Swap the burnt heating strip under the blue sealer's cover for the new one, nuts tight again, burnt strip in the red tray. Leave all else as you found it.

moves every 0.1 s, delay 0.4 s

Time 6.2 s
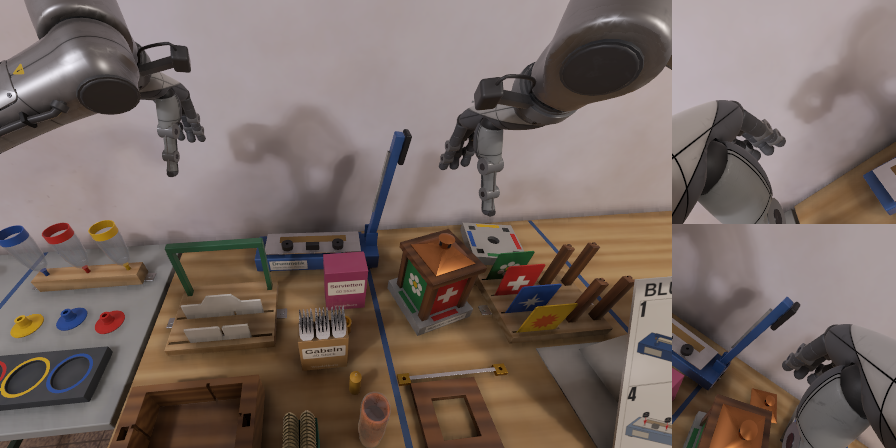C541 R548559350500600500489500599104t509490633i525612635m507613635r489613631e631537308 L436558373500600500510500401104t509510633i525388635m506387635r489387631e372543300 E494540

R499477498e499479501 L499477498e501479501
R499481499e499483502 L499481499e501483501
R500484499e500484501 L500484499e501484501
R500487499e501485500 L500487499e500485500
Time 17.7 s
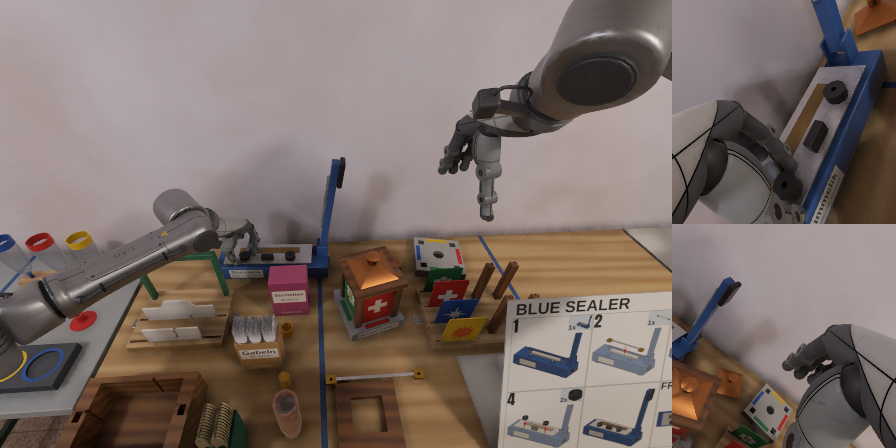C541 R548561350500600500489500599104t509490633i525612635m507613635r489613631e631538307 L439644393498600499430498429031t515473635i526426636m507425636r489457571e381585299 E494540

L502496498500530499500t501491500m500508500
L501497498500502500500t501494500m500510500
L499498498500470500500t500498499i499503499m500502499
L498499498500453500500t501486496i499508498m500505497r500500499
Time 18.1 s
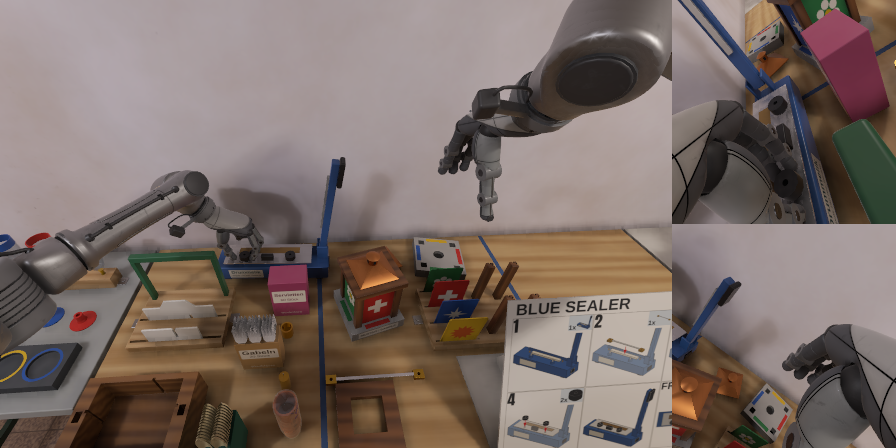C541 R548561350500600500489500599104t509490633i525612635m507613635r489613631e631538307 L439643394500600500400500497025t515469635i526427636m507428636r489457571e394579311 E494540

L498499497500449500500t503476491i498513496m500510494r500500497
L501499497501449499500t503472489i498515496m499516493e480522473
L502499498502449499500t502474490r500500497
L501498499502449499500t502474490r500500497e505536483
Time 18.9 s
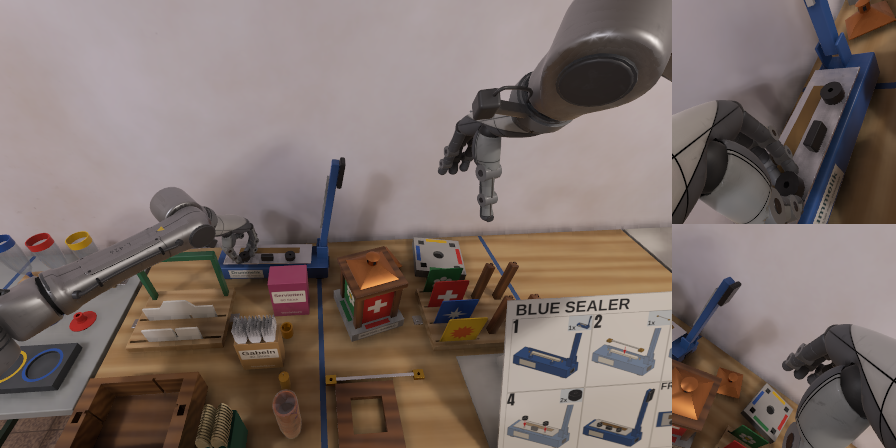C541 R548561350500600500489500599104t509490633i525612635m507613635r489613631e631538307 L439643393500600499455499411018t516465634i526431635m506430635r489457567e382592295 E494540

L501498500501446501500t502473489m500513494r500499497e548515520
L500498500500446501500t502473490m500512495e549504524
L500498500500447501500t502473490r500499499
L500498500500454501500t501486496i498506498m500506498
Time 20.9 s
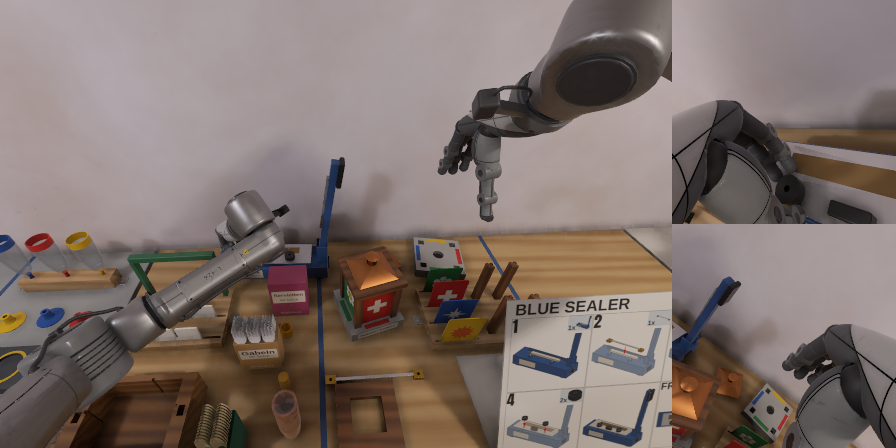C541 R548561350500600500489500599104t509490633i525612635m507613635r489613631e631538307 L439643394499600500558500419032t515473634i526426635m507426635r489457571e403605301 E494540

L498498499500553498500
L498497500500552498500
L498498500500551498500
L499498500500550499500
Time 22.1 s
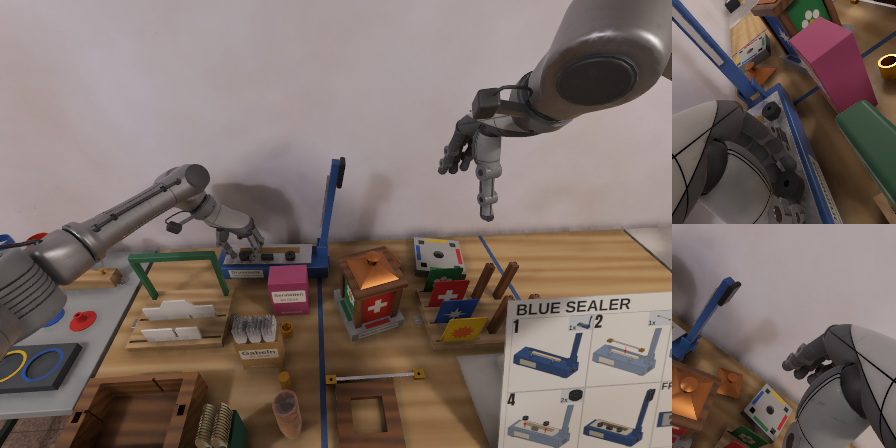C541 R548561350500600500489500599104t509490633i525612635m507613635r489613631e631538307 L439643394500600500400500499029t515471634i526425635m507429635r489457571e396578313 E494540

L500500497500450499500t501489495i499507499m499508495r500500497e476518472
L503500497501450499500t501484494i499510498m499513494e492539473
L503499498502448499500t501484494r500500497
L502498498502446499500t501482494i499508498m500513495r500500497
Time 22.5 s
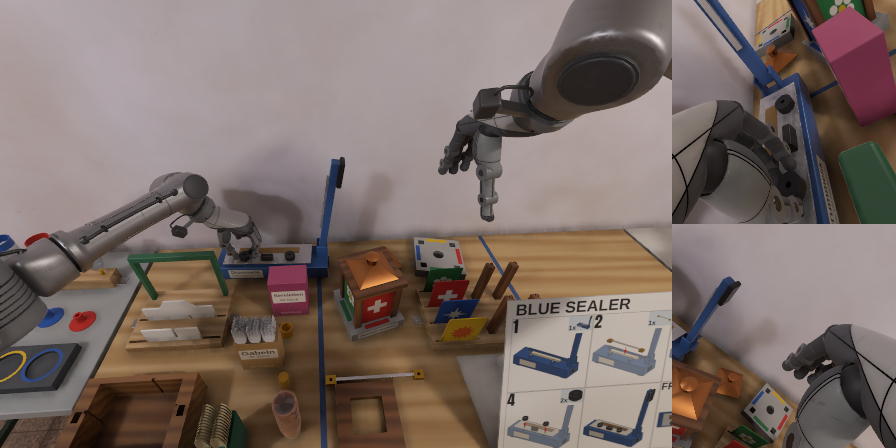C541 R548561350500600500489500599104t509490633i525612635m507613635r489613631e631538307 L438643394498600499412498453022t516466635i526425635m507430637r489457571e384580304 E494540

L502498499501446500500t501482494r500500497
L502498499501446500500t501482494r500499497
L502498500501446501500t501482494r500499497
L502498500501446501500t501481494r500499497
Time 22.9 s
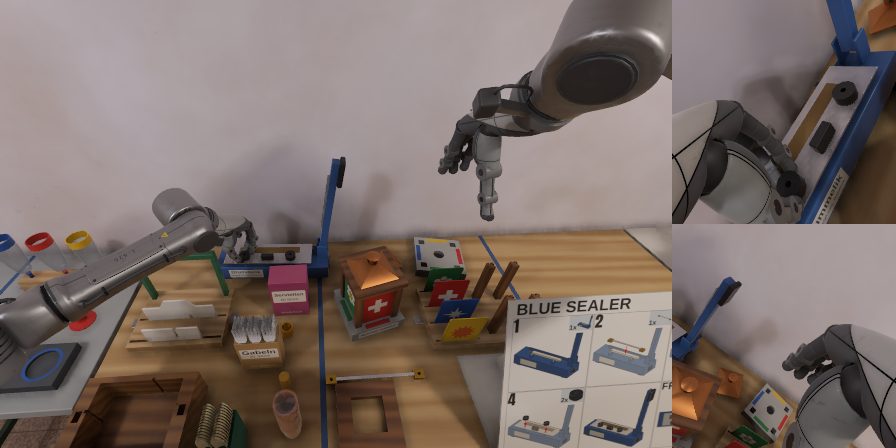C541 R548561350500600500489500599104t509490633i525612635m507613635r489613631e631538307 L439643393500600499468499405018t516465633i525429635m506433635r489457567e384595294 E494540

L502498500500446501500t501481493i499506498r500499497
L501498501500446501500t501480493
L501498501500450502500t501487496i500503499m500507497
L501498500500462502500t500496499i500501500m500501499r500500501
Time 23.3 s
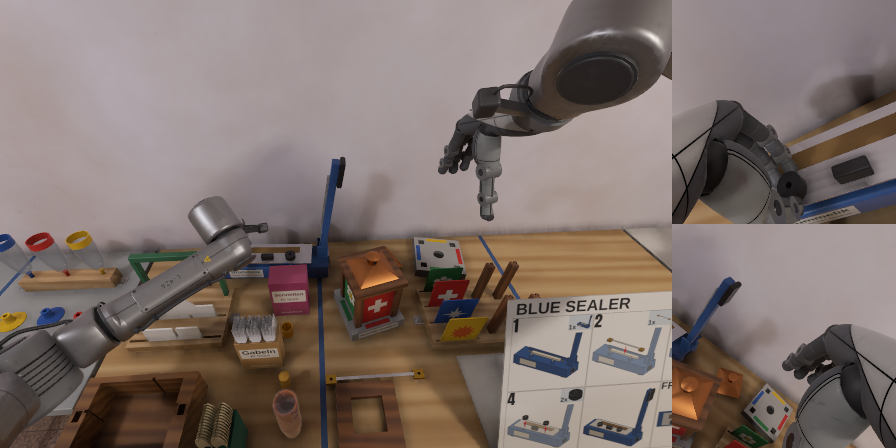C541 R548561350500600500489500599104t509490633i525612635m507613635r489613631e631538308 L439643393501600500544499410018t516466634i525430635m507434635r489455563e399607298 E494540

Lt500499500i500499500m500499500
L499498500500515501500t500499500i500499500m500499500r500501501e484498497
L499499500500541500500t500500499i500498500
L498499499500552500500t500500499m500499499e447497480
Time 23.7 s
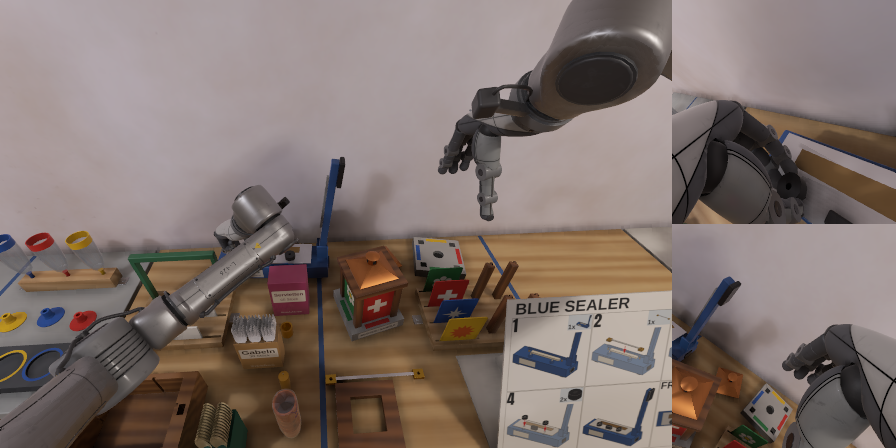C541 R548561350500600500489500599104t509490633i525612635m507613635r489613631e631538308 L439643393501600500591499459019t516467634i525430634m507433635r489455561e420608306 E494540

L499499498501553500500t500502499i500496500m500497499
L499499498500554499500t500502500i500497500m500496500
L499500498500554499500i500499500e454480486
L499499499500554499500t500501500m500497500r500500503
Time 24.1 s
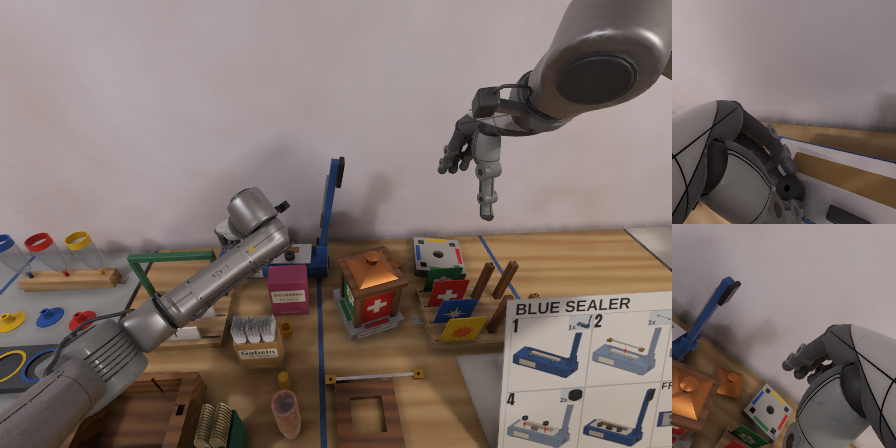C541 R548561350500600500489500599104t509490633i525612635m507613635r489613631e631538307 L439643394499600499565500424024t515470634i525428635m507431635r489456562e407608301 E494540

L498499499500554498500t500501501i500501501m500498500r500501506
L498498499500554498500r500501506
L498498499500553498500r500500505
L498497500500553499500t500501500r500500503
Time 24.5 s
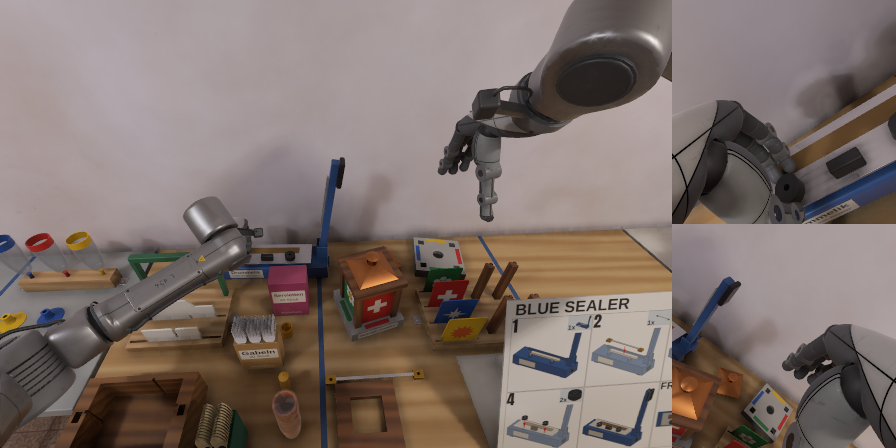C541 R548561350500600500489500599104t509490633i525612635m507613635r489613631e631538307 L439643393498600499492499400029t515472634i525426634m507427635r489456563e388600295 E494540

L499497501500553499500i500499500r500500502
L500497501499553499500
L501497500499549498500t501497500i500501500m500502500
L502497498499538498500t501493500i500501500m500506500
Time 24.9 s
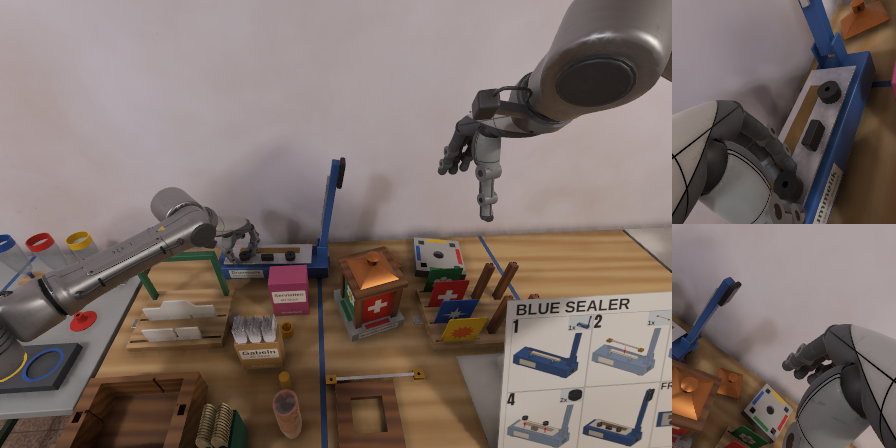C541 R548561350500600500489500599104t509490633i525612635m507613635r489613631e631538307 L439644393498600500424498435030t515473634i525426636m507426635r489456570e382586300 E494540

L502497498t502490500m500509500
L500498498500485500500t502490500
L499499497500459501500t500498499i500503499m500500499
L498499496500450500500t500491496i500507498m500502497r500500497
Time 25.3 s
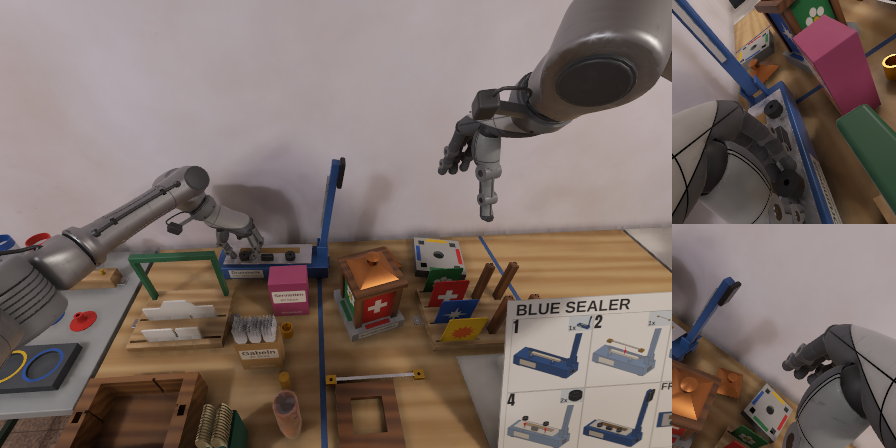C541 R548561350500600500489500599104t509490633i525612635m507613635r489613631e631538307 L439643394500600500400500498027t515470634i525426636m507428635r489457571e396580312 E494540

L500500497501449499500t501485494i499510498m500507496e474521470
L501499498501448499500t501483494i499510498m500510496r500500497e488532473
L502498498501447499500t501483494i498511497m499511496r500500497
L502499499501446500500t501482494r500500497
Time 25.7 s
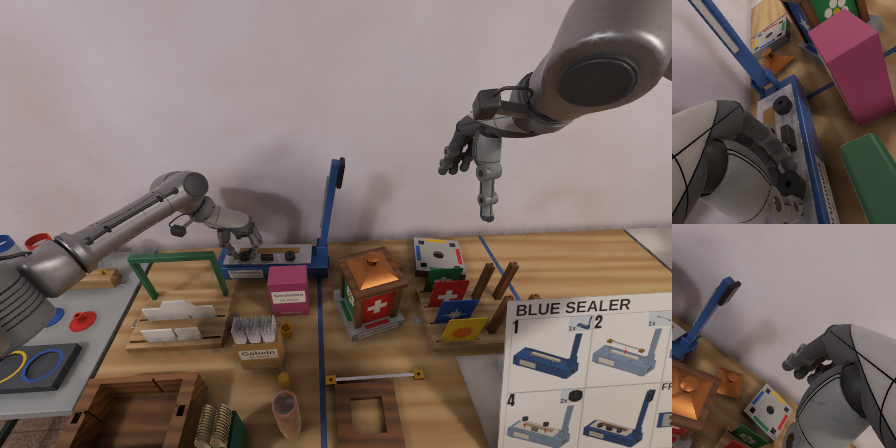C541 R548561350500600500489500599104t509490633i525612635m507613635r489613631e632538307 L439643394499600499410498456021t516466634i526428635m507430635r489457570e386582304 E494540

L502499499502446500500t501482494r500500497
L502498499502446500500t501481494m500508497r500499497
L501498500501446501500t501481494i499509498r500499497
L501499500500446501500t501481494r500499497
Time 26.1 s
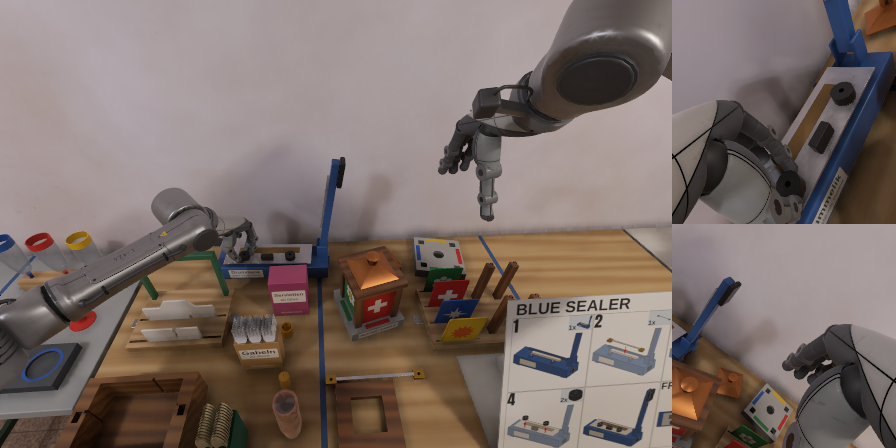C541 R548561350500600500489500599104t509490633i525612635m507613635r489613631e631538307 L439643393500600498466498406018t516465634i525430635m506432634r489456566e384595295 E494540

L501498501500446501500t501480493r500499498
L501498501500446501500t501480493
L500499501500449502500t501485495i499506498m500505498e555497525
L500499500500461502500t500495499i500501500m500501500
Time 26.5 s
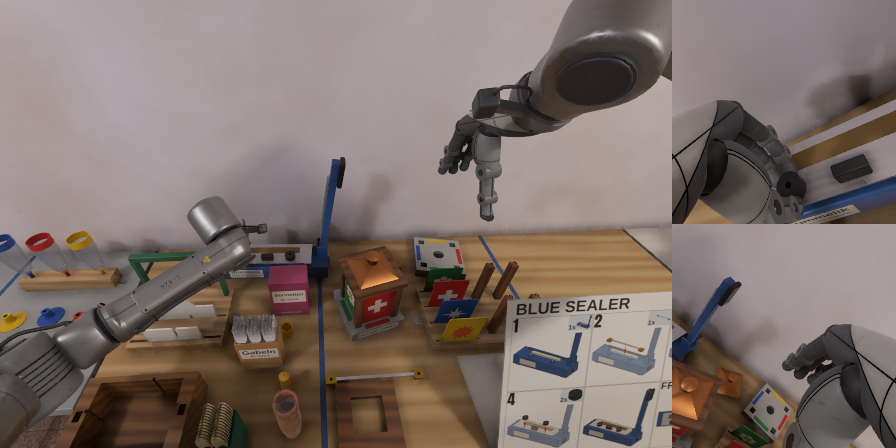C541 R548561350500600500489500599104t509490633i525612635m507613635r489613631e631538308 L439643393501600499542499409018t516466634i525430635m506433634r489455562e399607298 E494540

L500498500500475502500t500499500i500499500m500499500r500501501
L500498500500487501500t500499500i500499500m500499500
Lt500500499i500498500m500499500
L499499499m500499500
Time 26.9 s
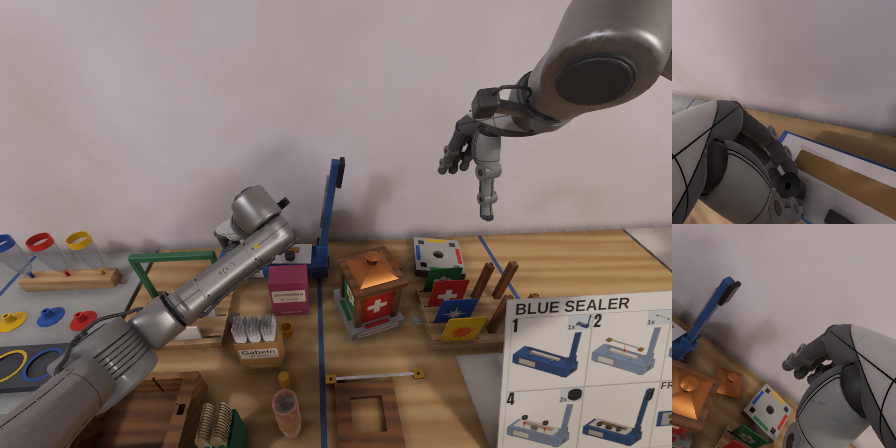C541 R548561350500600500489500599104t509490633i525612635m507613635r489613631e631538308 L439643394501600500591499458019t516467634i525431635m506433635r489455561e419608306 E494540

Lt500502499i500496500m500497499
Lt500502500i500497500m500496499
L499499499500505500500t500502500i500499500m500497500
L499499499500524500500t500502500r500500502
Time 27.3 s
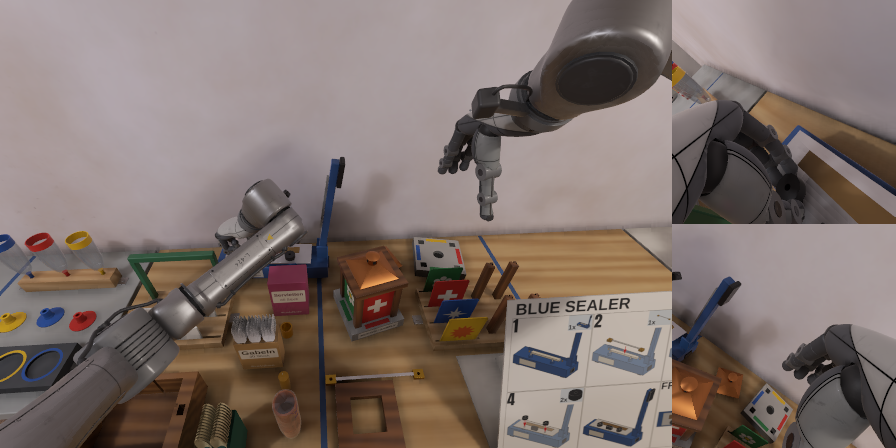C541 R548561350500600500489500599104t509490633i525612635m507613635r489613631e631538307 L439642394500600500595500468024t515469634i526429635m506431635r489456562e424607307 E494540

L498500498500543500500m500499501r500501505e454503482
L498500498500552499500r500501506
L498499497500554499500i500499500r500500506
L499499498500554499500m500499500r500500504e449488481
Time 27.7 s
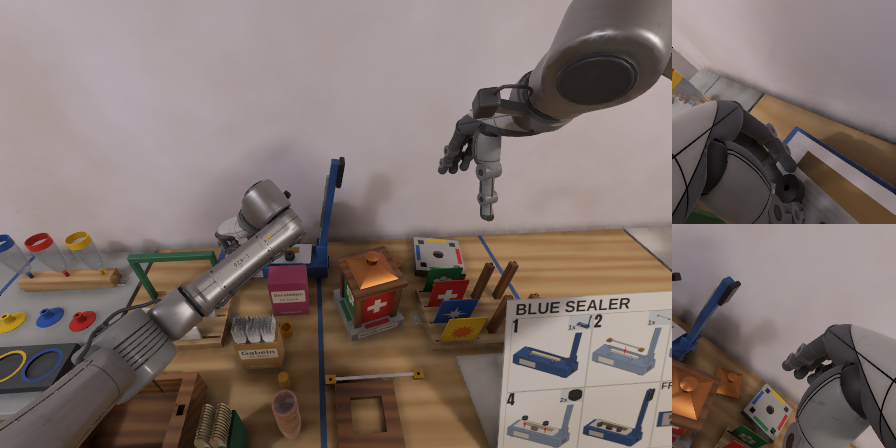C541 R548561350500600500489500599104t509490633i525612635m507613635r489613631e630538307 L439642394499600500585500447029t515472634i526426635m506427635r489456563e419608305 E494540

L500499499500554499500
L499499499500554498500r500500501
L499498499500554498500r500500501
L498498499500553498500
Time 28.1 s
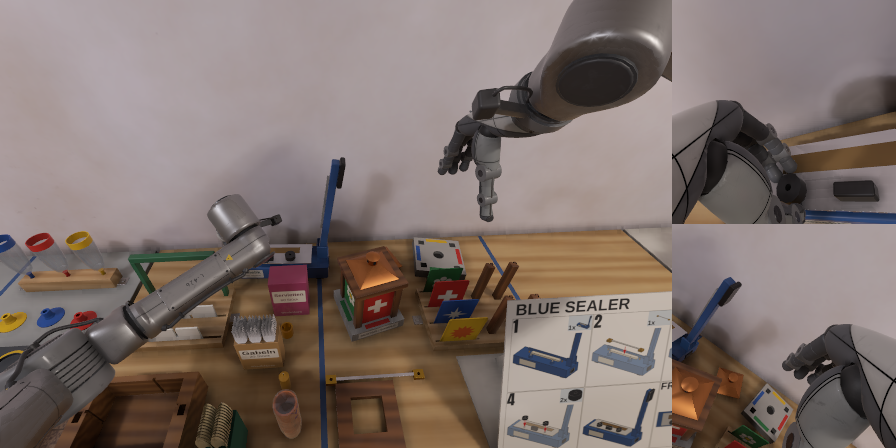C541 R548561350500600500489500599104t509490633i525612635m507613635r489613631e631538307 L439643394499600499523499403030t515472633i526426635m506426635r489457570e398606297 E494540

L498497499500553498500
L498498500500553498500
L499497501500553498500
L501497500500553499500
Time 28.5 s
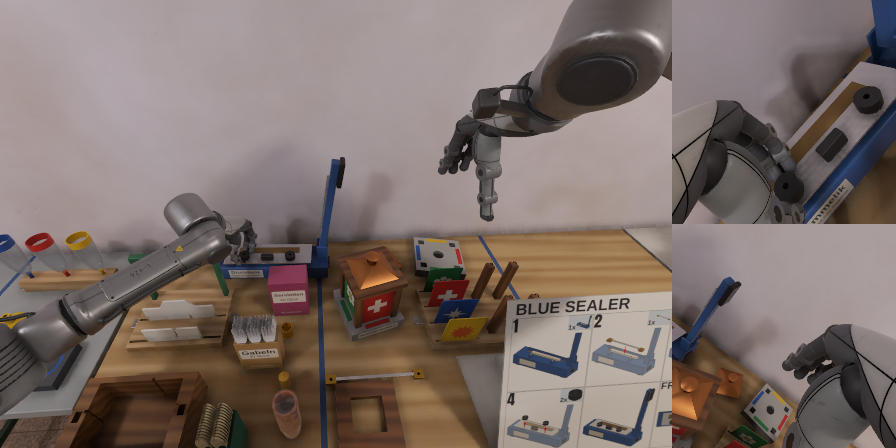C541 R548561350500600500489500599104t509490633i525612635m507613635r489613631e631538307 L439643393498600499456498410031t515472633i526426635m506426635r489457571e383594295 E494540

L502496499500551499500i500499500m501502500
L502496499499539498500t500497501m501505500
L502497498499520499500t501493501m500508500
L501499498499488500500t502490500m500504500
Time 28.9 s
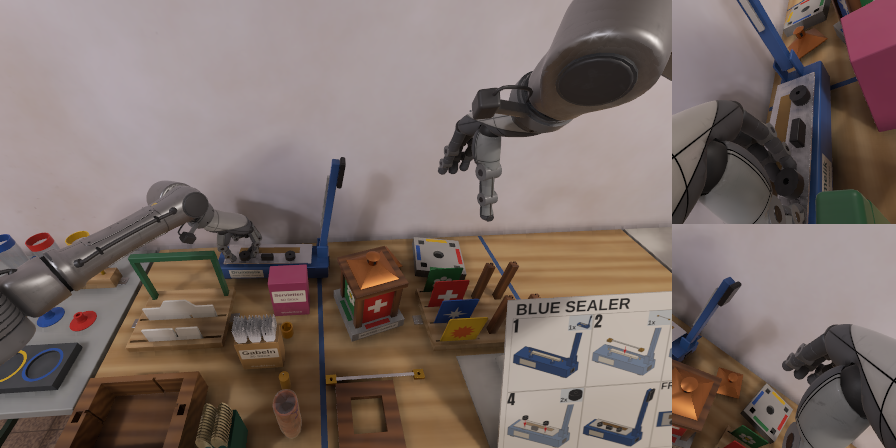C541 R548561350500600500489500599104t509490633i525612635m507613635r489613631e631538307 L438643394498600500406499467031t515472634i526425635m506426635r489457571e388583305 E494540

L499499498500461501500t500499499m500500499
L498499497500450500500t500494497i500504499m500502498r500500498
L500499496501449499500t501488496i499508499m499507497r500500497
L502499498501448499500t501483494i499509498m499510496r500500497e486528473
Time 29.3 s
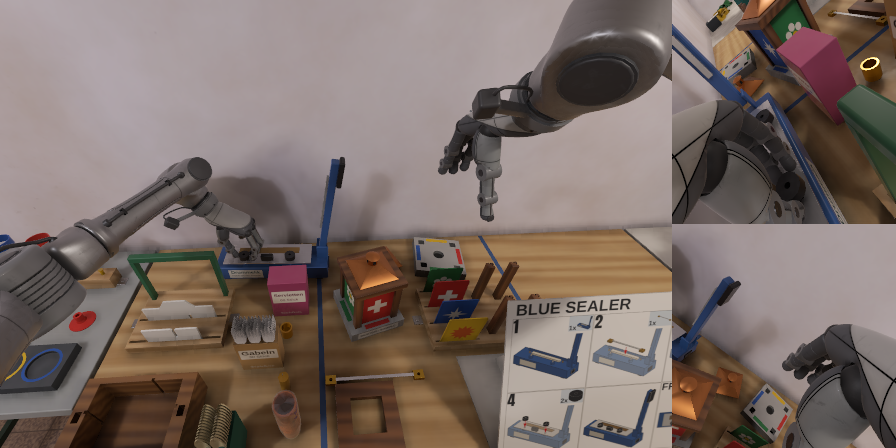C541 R548561350500600500489500599104t509490633i525612635m507613635r489613631e631538307 L439643394499600500400499493024t515468635i526424635m507431636r489457571e394580311 E494540

L503499498501447499500t501485495r500500497
L502498499502446499500t501483495i499508498m500510497r500500497
L502498499502446500500t501483495r500500497
L502498500501446500500t501483494r500499497
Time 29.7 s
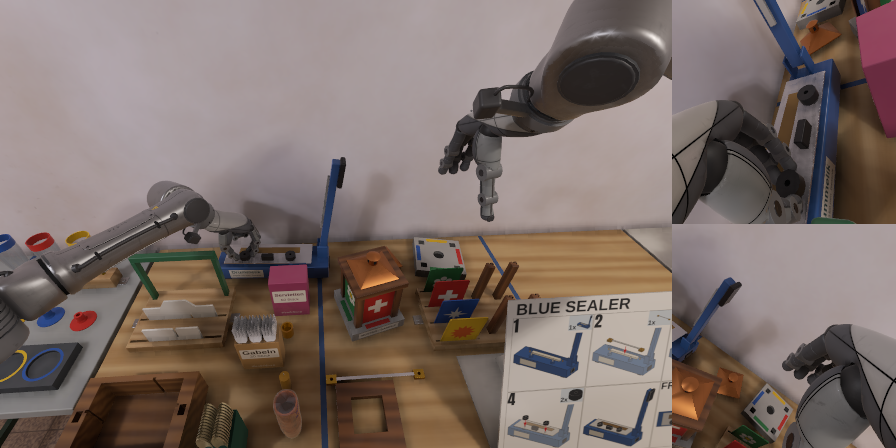C541 R548561350500600500489500599104t509490633i525612635m507613635r489613631e631538307 L439643394499600499431498428019t516465633i525428635m506431635r489457569e382588298 E494540

L502499500501445501500t501483494r500499497
L502499501501445501500t501482494r500499497
L501498501501446501500t501481494i499505499m500508497r500499497
L501498501501446501500t501481494m500507497
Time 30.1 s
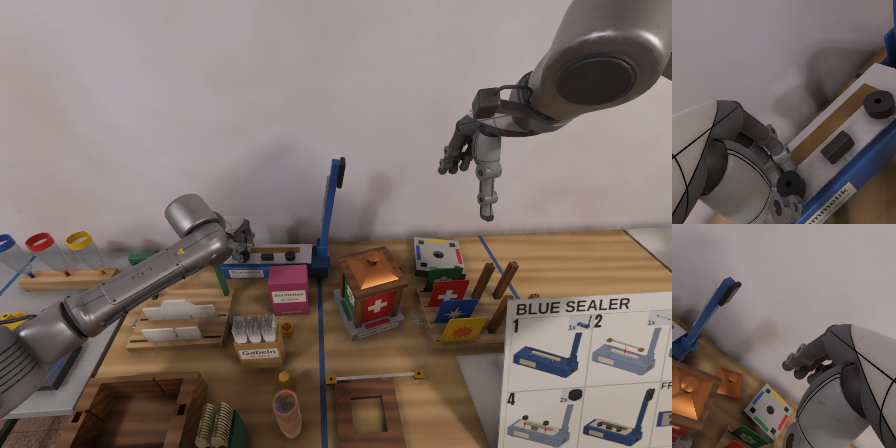C541 R548561350500600500489500599104t509490633i525612635m507613635r489613631e631538308 L439643393501600499502499400018t516465633i525429635m507432635r489456565e390602295 E494540

L501498501500448501500t501485496i500504499m500505498e556498525
L500499501500459502500t500495498i500501499m500502499r500500501
L500499500500477502500t500500499i500499500m499500500
L499498500501509501500t500500499m500499500
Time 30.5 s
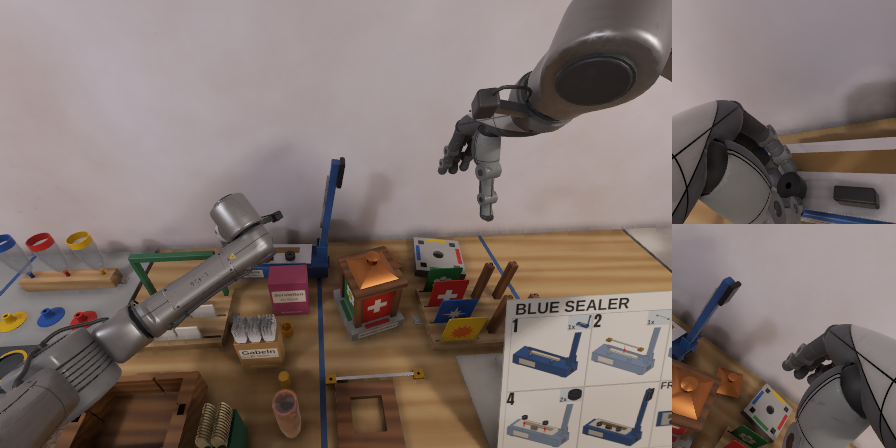C541 R548561350500600500489500599104t509490633i525612635m507613635r489613631e631538308 L439643394501600500579499439019t516466634i525430635m507433635r489455561e410609302 E494540

L499498500501537500500i500499500m500499500
L498499499500550500500t500500501i500499500e448498481
L498499498500553500500t500501500i500497500m500498499
L499499498500554499500t500501500i500498500m500498499
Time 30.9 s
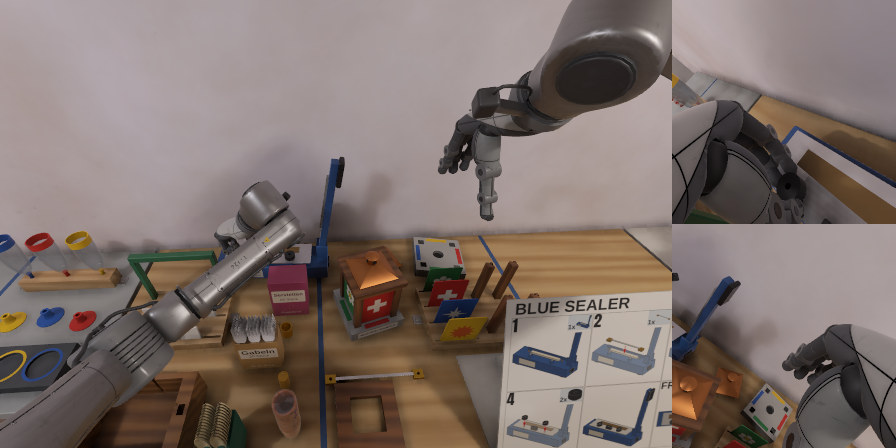C541 R548561350500600500489500599104t509490633i525612635m507613635r489613631e630538307 L439642394500600500590500456022t515469633i525429635m506431635r489455562e419608305 E494540

L499499499500554499500i500501500m500498500
L499499499500554499500t500501500i500501500m500498501r500501502e458475490
L499499499500554498500t500502501m500497501r500501505
L498498499500554498500i500499501r500501506
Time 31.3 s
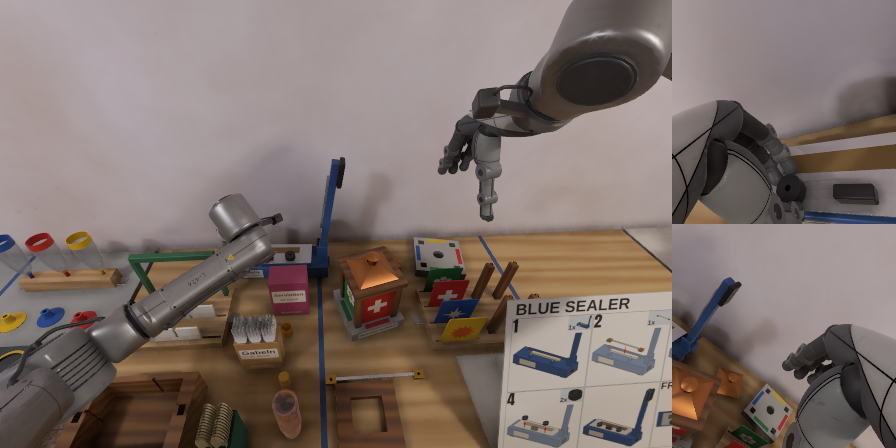C541 R548561350500600500489500599104t509490633i525612635m507613635r489613631e631538307 L439643394499600499535500406026t515470634i525427635m506429634r489455562e398606297 E494540

L498497499500553498500i500498501r500501506
L498497500500553498500t500501500
L499497501500553498500r500500502
L500497501500553499500r500500501
